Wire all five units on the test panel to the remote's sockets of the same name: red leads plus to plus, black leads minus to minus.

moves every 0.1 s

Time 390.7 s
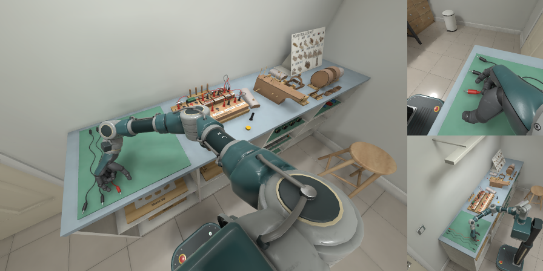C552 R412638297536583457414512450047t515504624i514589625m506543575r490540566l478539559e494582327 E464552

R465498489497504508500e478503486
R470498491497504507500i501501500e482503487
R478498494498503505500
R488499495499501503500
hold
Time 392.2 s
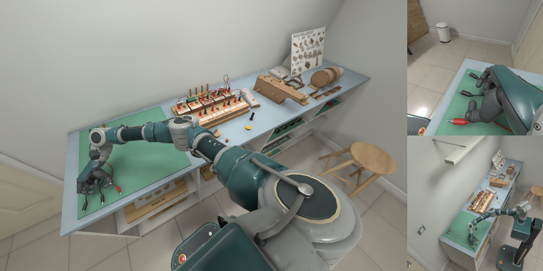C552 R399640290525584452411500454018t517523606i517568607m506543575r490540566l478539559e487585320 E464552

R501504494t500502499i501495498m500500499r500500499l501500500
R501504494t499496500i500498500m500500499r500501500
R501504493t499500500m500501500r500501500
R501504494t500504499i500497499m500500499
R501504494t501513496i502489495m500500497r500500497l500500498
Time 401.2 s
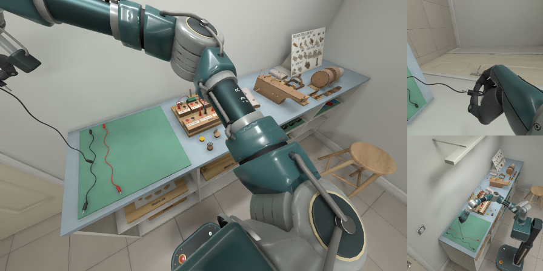C552 R383541324452574547431501428001t517535606i519556608m507545565r490543557l479541552e498528330 E464552

R527477498498495498500
R528473498499495498500t501504498r500499501l500500501e516491504
R529474498499495497500e517489503
R535481497498495497500t501505498i500495498r500500499e523494506
R542489497498495498500t501504498i500496498l500500499
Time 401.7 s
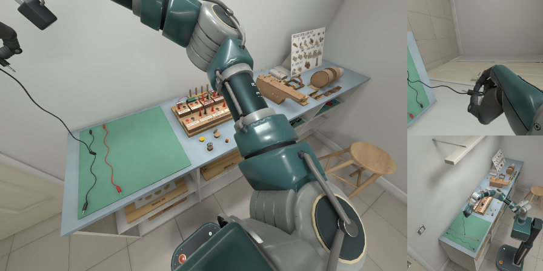C552 R399529323451577540438501422001t518535606i519556608m507545565r490542558l478541553e508524333 E464552

R549495498498495498500t501505498m500500499
R552500498498495497500t501506498i501495498
R550508498498495497500t500507497i501494497m500500499
R546515498498495497500m500500499r500501499e540515508
R540521498498495497500t501508496i502492496
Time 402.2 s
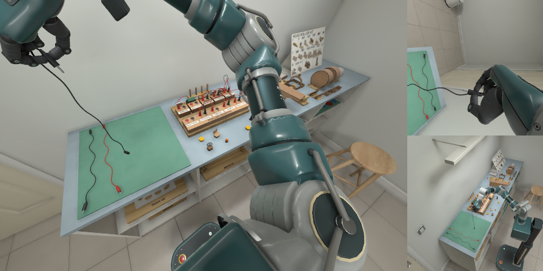C552 R425531323450580533446501416001t518535606i519556608m507545564r490543557l478541552e529530338 E464552

R536523498499496498500l500501499
R530525498500501499500
R526525499502507500500
R522526507503511500500
R518526516503513501500
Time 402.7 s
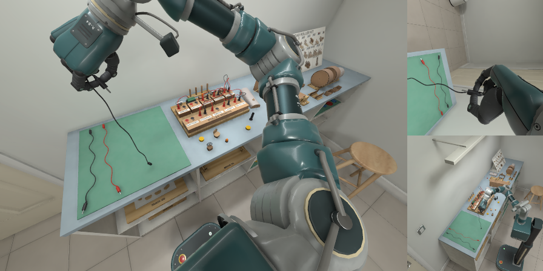C552 R441544325453580538441503420001t519535606i520556608m507545563r490543556l478542551e547538339 E464552

R512529521504514501500e528511496
R508531523504514501500t500507497i500493496e522510496
R503532523504513501500t500506497i500494496e517511497
R501533524504513501500t500505498i500495497e513512498
R505530528504513501500e516513497
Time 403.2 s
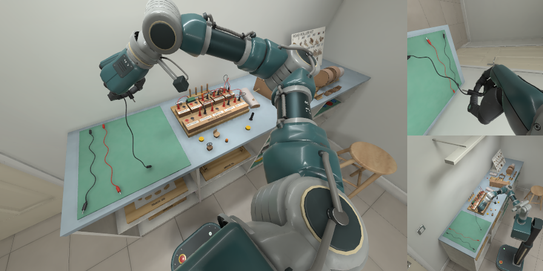C552 R445561338463576554422506437001t518535606i519556608m507545563r490543556l478542551e557545337 E464552

R511525533505514502500e518511495
R515524535505514502500t500506497i501494497
R516524534505513502500i501495497
R515525535504513501500t500505498i501496498
R516525534504513501500i501495497
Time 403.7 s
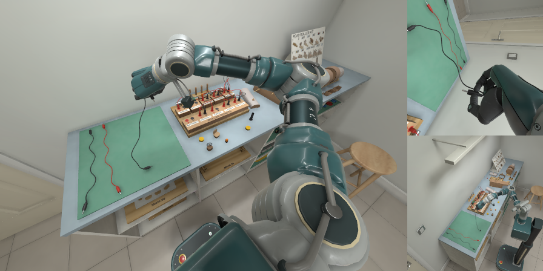C552 R453575358476570567409507459001t518535607i519556608m507545563r490543556l478542551e565551335 E464552

R521528530505513502500t501504498i501496498l501499501
R526530525505514502500i501495498r500499501
R529532522505514501500t500504498i500496498
R529533522504513501500m500500501
R527535522504513502500i501496498r500500501
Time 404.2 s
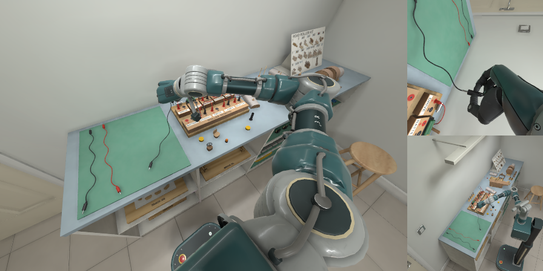C552 R468591374492564576402507484001t518535607i519556608m507545563r490542557l478541552e575558330 E464552

R524537521505514502500m500500502l500500501
R521540519505514501500
R519539518504513501500e501511498
R516530515505513502500
R513521513505513502500
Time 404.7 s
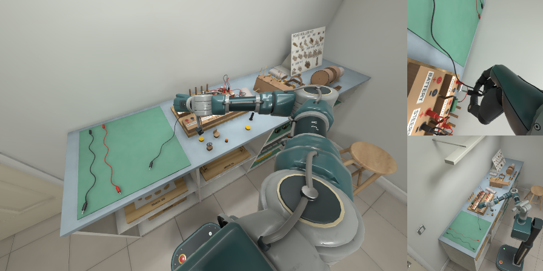C552 R480611385510558581401504510001t518535607i519556608m507545565r490542558l478541553e577564328 E464552

R510519511504514501500l501500500
R508520509504513501500
R506522508503508501500
R505521506
R503513503
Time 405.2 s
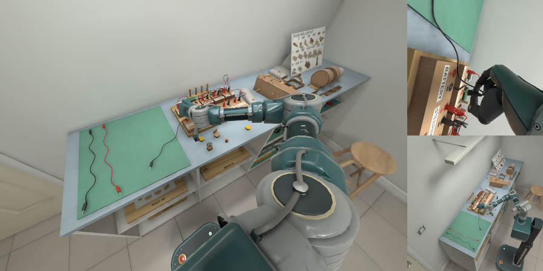C552 R485622390523554581404501527001t518535607i519556608m507545565r490542558l479541553e574571328 E464552

hold
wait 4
R500499499
hold
hold
R500505499503500503500
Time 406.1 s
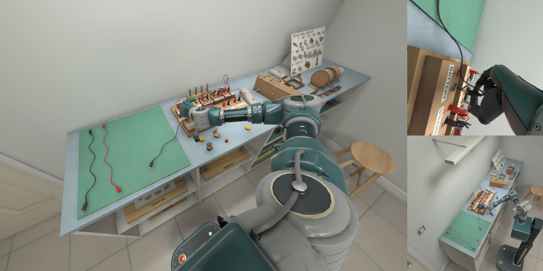C552 R485623391523554581404500527001t518535607i519556608m507545565r490542558l479541553e574571328 E464552

R500511499506500505500
R500512498505500504500
R499507498
R499505499
R500504499
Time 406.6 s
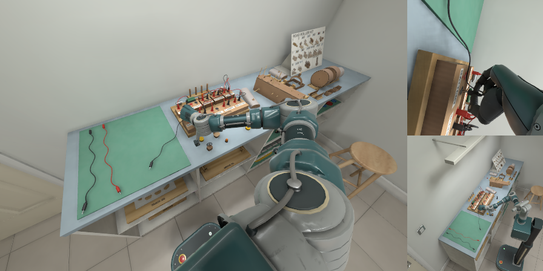C552 R485628391520550584404495526001t518535607i519556608m507545565r490542558l479541553e574575328 E464552

R500503499
hold
hold
hold
R500501498t501507497i501494496
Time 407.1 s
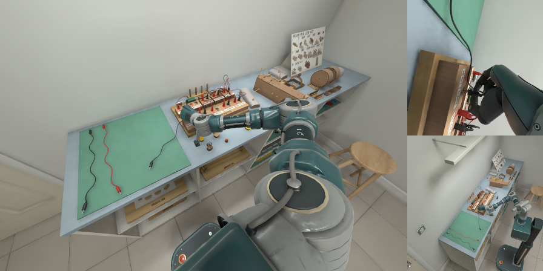C552 R485629391520550584404494526001t518535607i519556608m507545565r490542558l479541553e574575328 E464552

R500502498t502511495i502490494
R500502498t502513493i502488492m500500499r500500499l500500499
R501503498t502515492i502486491m500500498
R501504498t503517490i502483489
R501505498t503520488i502481487r499501499
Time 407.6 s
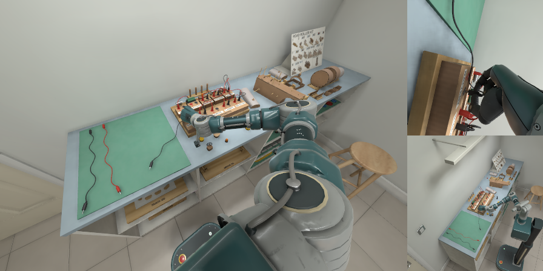C552 R485630391520550584404494526000t517535606i518556608m507545563r490542557l478541552e574576328 E464552

Rt504522486i504480485l500501499
R500504499t504523485i505478483
R501504499i505478482
R502505499
R502506499
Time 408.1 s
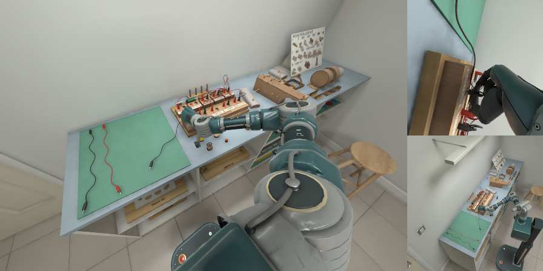C552 R485631391520550584404494526000t517536606i518556608m507545563r489543556l478542551e574576328 E464552

R502506498
R502507496
R502508496
R501509497
R500509497
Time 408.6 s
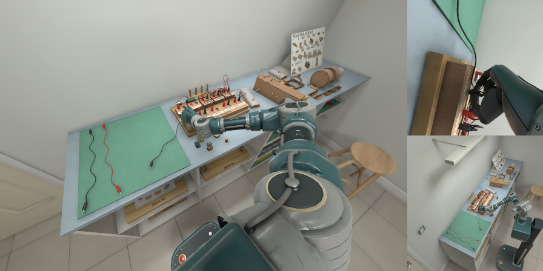C552 R485632391520550584404494526000t516536606i518557608m507545563r489543556l478542551e574576328 E464552

R500510498
R500507499
R501508499
R502509499
R502509498
hold
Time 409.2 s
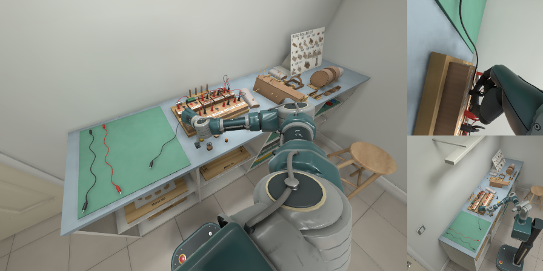C552 R485632392520550585404494526000t516536606i518557608m507545563r489543556l478542551e573577328 E464552

R501505498
R500501498
R500500498
hold
hold
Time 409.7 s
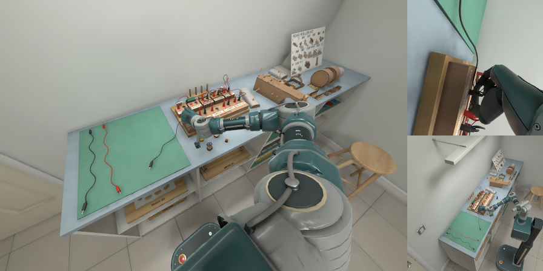C552 R485632391520550584404495526000t516536606i518556608m507545563r489543556l478542551e573577327 E464552

R500501498t503512494i503487492
Rt499500500i500499500
Rt500499500i500501500
R500499498t500498500i500502500
R500492498t501498500i500502500
R499482497t501497501i500502500
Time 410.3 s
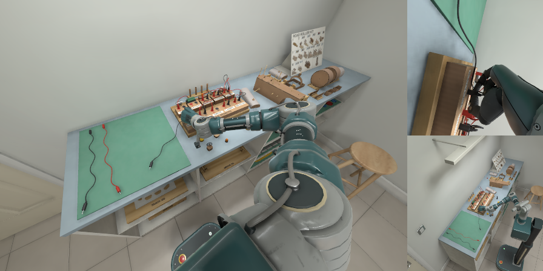C552 R485630390520550584404495526003t516534606i518559609m507545563r489543556l478542551e574576327 E464552

R499474495t500493500i499508499m500499504r500498503l501498502e505487501
R498469493499500501500t500495500i499507499m500499507r500499503l500499503e506484501
R495464490493500501500m500499507r500498506l501498506
R490462486487499502500t501499500m500500506r500499504l500499504
R485469480484498503500r500500504
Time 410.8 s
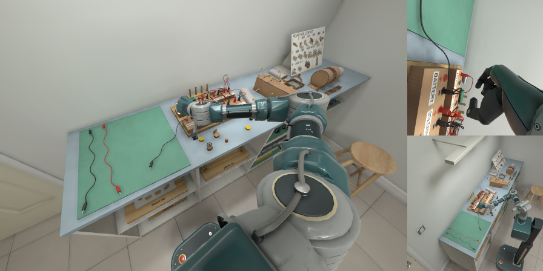C552 R482613385518561577404495526012t517528606i517566608m507544572r490541562l478540557e576568328 E464552

R482481474482498503500m500500503r500500502l500500502
R479489471482498503500r500500502
R477494469482498503500r500500502l501500502
R476496468482498503500
R476497468481498502500r500499501
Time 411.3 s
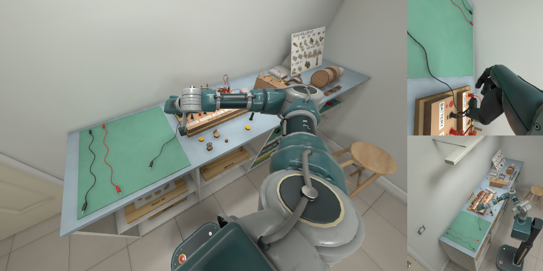C552 R470610368511584553403498523012t517528606i517566608m507543574r490541565l479540559e571565331 E464552

R477498468481498503500e484495508
R477498468482498503500
R476498467482498503500
R476499468482498503500
R477501469482498503500
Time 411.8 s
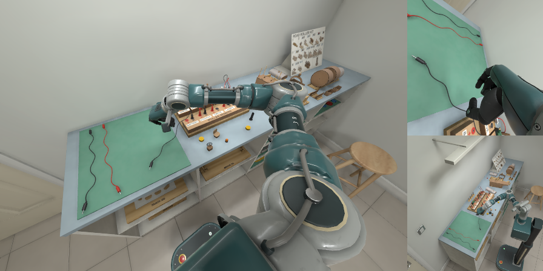C552 R457610350505597522402500520012t517528606i517566608m507543574r490540566l479540559e562565336 E464552

R478503470481498503500
R479507473481498503500
R481511476482498503500
R484517479482498503500
R487523482482498503500
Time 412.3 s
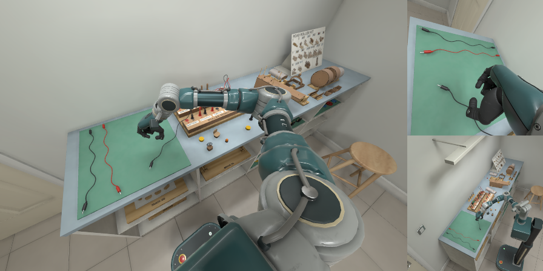C552 R447616337500599488401502515012t517528606i517566608m507543574r490540566l479540559e554570337 E464552

R490530486482498503500
R492536490482498504500
R493539492482498504500e493523495
R494538493483499503500
R496532495489499502500
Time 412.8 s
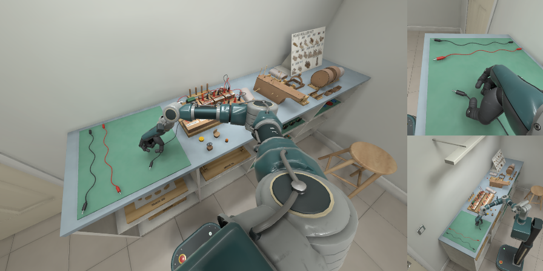C552 R443635331495590456401500512012t517528606i517566608m507543574r490540566l479540559e549581335 E464552

R498524496494499501500
R499511498
R500503499
R500500499
hold
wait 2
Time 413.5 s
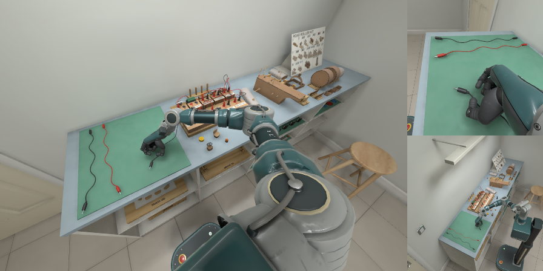C552 R442640330495588454401500511012t517528606i517566608m507543574r490540566l479540559e548586334 E464552

R497503493500498500500
R495508488500495500500
R493512484500494500500
R492513484501494500500
R495512488501495500500
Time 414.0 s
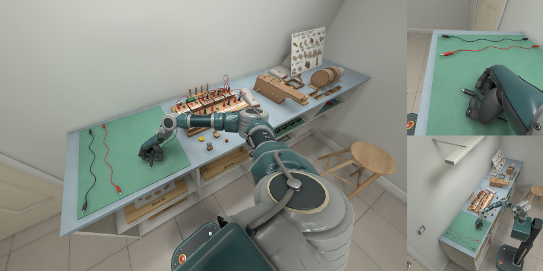C552 R440645325499589453400500503012t517528606i517566608m507543574r490540566l479540559e544589333 E464552

R497511493
R499510496
R499509497
R500507498
hold
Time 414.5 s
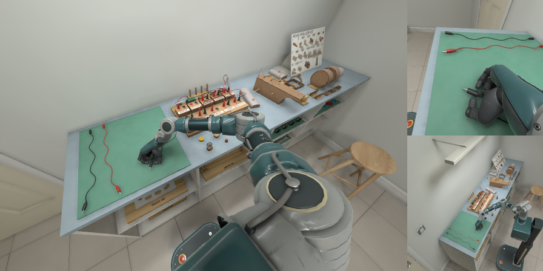C552 R439648324499589454400500501012t518528606i518566607m507543574r490540566l479540559e542591332 E464552

Rt499500501
Rt498500501
Rt499502501i500498501
Rt499504501i500496501
hold
Rt498504501i500496501
Ri500496501
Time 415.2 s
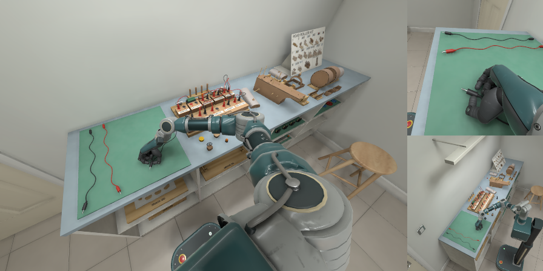C552 R438648324499589454400499501007t519530606i518562607m507543574r490540566l479540559e541591333 E464552

Rt498503500i500496500
Ri500496500
Rt498503500i500496500
Rt498503501i500496501
Rt499502501i500501501
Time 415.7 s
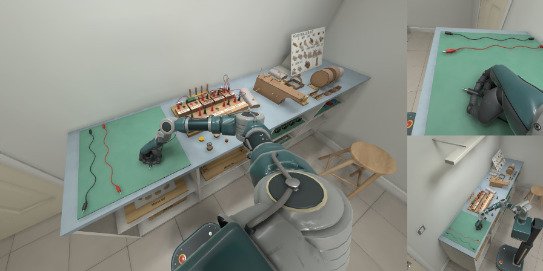C552 R439648324499589454400500501002t519533606i519557607m507543574r490540566l479540559e541591333 E464552

Rt499501499i500499499m500500499
Rt499504498i501496498m500500497r500500497l500500498
Rt499506497i501494497
Ri501494498m500500497r500500497l501500497
Rm500500497r500500497
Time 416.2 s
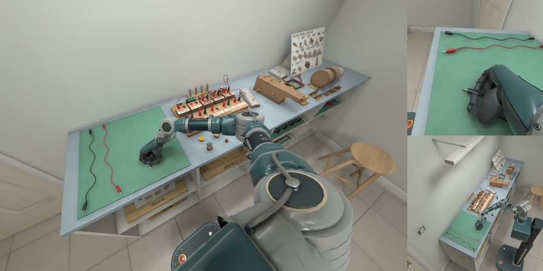C552 R439649324499589454400500501000t519535604i519557606m507544571r490540563l479540557e542591332 E464552

Rm500500497l501501498
Rm500500497r500500497l500501498
R502504498
R502498498m500500497r500501497l500500498
R502492499
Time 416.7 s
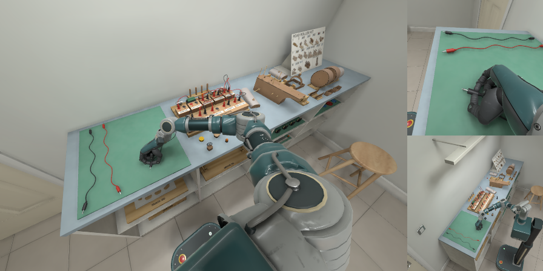C552 R439648323500589454400500501000t518535605i519557607m507544566r490541558l478541553e542591332 E464552

R503484502501500500500t500506498i501493498m500500497r500501498l500501498
R504477505504499501500t500504499i500495498m500501498r500501498l500501498e507486505
R509470512507499501500t500502500i500497499r500501499e511479507
R513462518510499501500r500501500
R516457521512498501500m500500501l501500501
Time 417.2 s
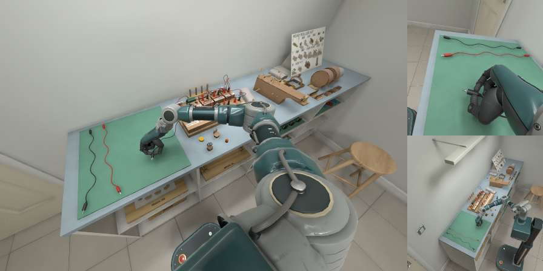C552 R444633330499594465400498499001t518534606i519557607m507545564r490542557l478541551e548583335 E464552

R516454522513498501500
R516453523513499501500t501504498i501496498
R516454523513499501500t501505497m500500499r500501499
R516454523513498501500t501506497i501495498l500500499
R516454523513498500500t501507497i501494497e513476501
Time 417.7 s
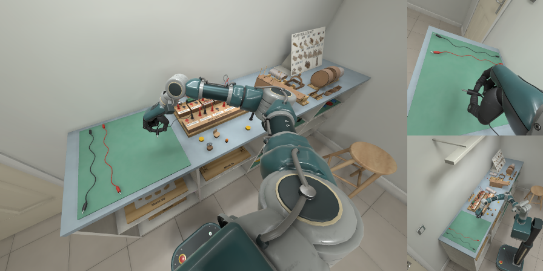C552 R453608344497599488400496496001t518535606i519556607m507544563r490543556l478542551e557570336 E464552

R516454523513498500500t501506498i501495498m500501499e513476500
R517455523513498501500t500503499i500497499
R518456525513498501500i500498499m500500501
R519458527514498501500r500500501l500500501
R520461530514499501500
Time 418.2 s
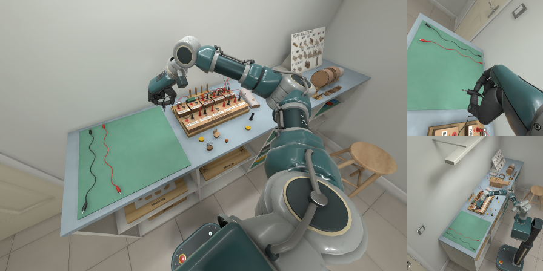C552 R462585360495599513400496492001t518535606i518557608m507545564r490543557l478541552e563560335 E464552

R522464531513499501500m500500501
R523467534513498501500
R524470535513498501500
R524471536514499501500
R524471536514499501500e509492497
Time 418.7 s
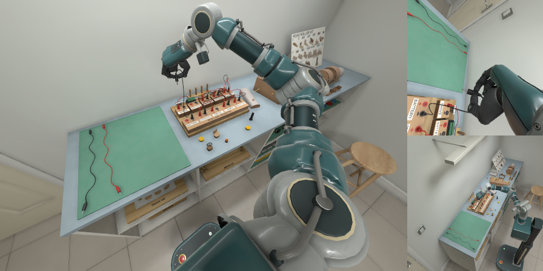C552 R475568380492593537401496488001t518535606i518557608m507545565r490543557l478542552e568555333 E464552

R524473537514498501500e507492496
R525476539513498501500
R524482542514499501500
R523488544514499501500
R521499545514498501500t502503499i501497498
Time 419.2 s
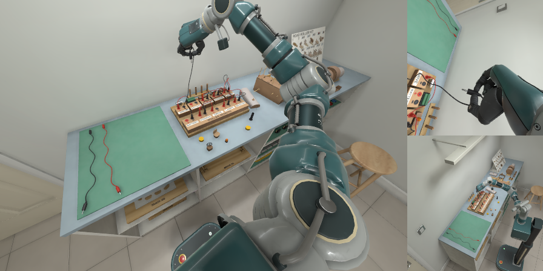C552 R488558404488581558401497484001t518535606i518557608m507545565r490543557l478542552e570553333 E464552

R519510543514498502500
R515528534513499502500t501504498i500496498
R511542522512499501500t500505498i500495498m500500499r499500499e514514492
R507551511510499500500t500506497l500500499
R503553503508499501500t501505498i501496498m500500498
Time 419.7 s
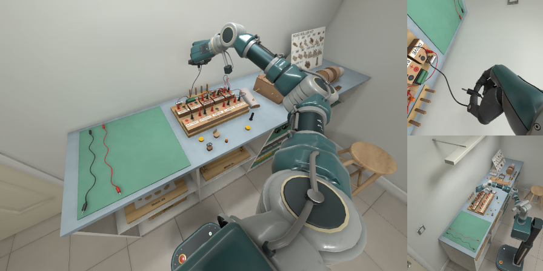C552 R494577419485567573402499481001t519535606i519556608m507545564r490543557l478542551e574559330 E464552

R500556500507499501500t500503499i500498499m500500499
R500556500507500501500m500500501l501500501
R501555499507500501500r500500501
R501554499507499501500
R500553499506499501500
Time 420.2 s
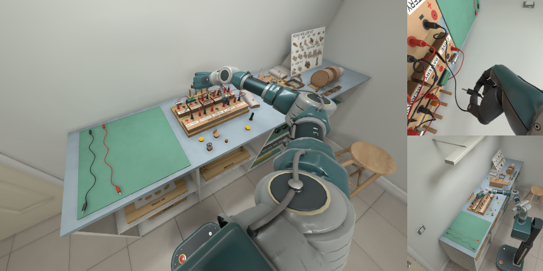C552 R495607420483557580402500480001t519535606i518557608m507545564r490543557l478542552e578569326 E464552

R498550501505499500500e493521499
R492537504504499500500
R485524508503500500500
R482514509
R484508508
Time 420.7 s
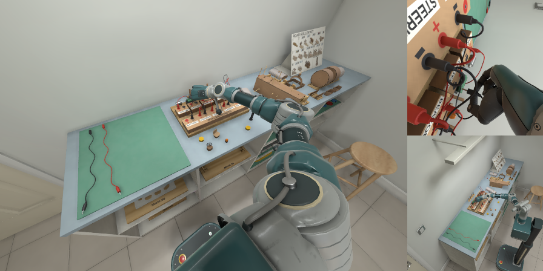C552 R489623425483553583402501479001t519535606i518557608m507545564r490543557l478542552e571579328 E464552

R490503504m500500501
hold
Rt501503498
Rt501504498i501496498
hold
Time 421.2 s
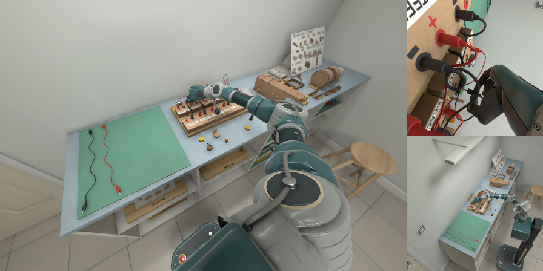C552 R488624426483553583402501479001t519535606i519557608m507545565r490543557l478542552e568580329 E464552

hold
R500504500500500499500
R500509501
R499509500499500499500
R500506498
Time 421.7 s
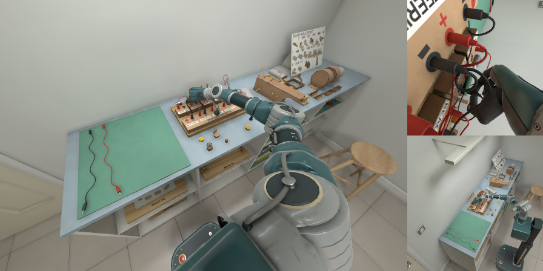C552 R488627426483554583402502479001t519535606i519557608m507545565r490543557l478542552e566582329 E464552

R500503498
R500503497
R500502496
R500501496
hold
